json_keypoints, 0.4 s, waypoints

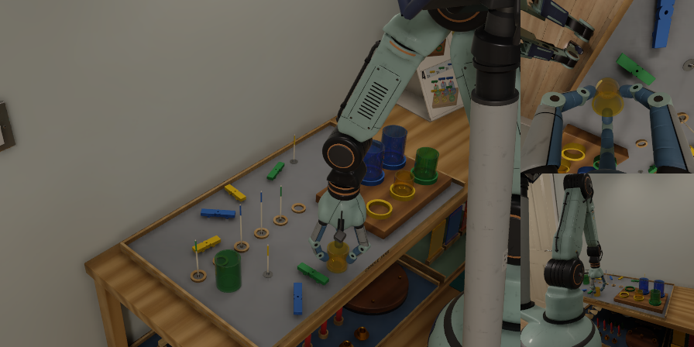R 268 71 53, 0 0 -100, 99 10 0, 39, tips 0 -27 147, 25 14 147, -23 13 147. Base. Camera -315 882 948, 57 -58 -58, -72 -70 -1
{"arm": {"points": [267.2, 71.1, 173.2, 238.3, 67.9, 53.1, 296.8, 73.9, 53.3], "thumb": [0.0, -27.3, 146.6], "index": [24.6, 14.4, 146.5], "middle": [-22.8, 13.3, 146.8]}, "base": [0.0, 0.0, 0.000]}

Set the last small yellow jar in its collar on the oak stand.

{"arm": {"points": [269.4, 60.6, 192.4, 247.9, 58.1, 72.3, 291.9, 62.7, 72.4], "thumb": [0.0, -18.9, 143.9], "index": [16.0, 9.6, 143.3], "middle": [-12.2, 7.0, 142.4]}, "base": [-0.2, 0.2, 0.000]}
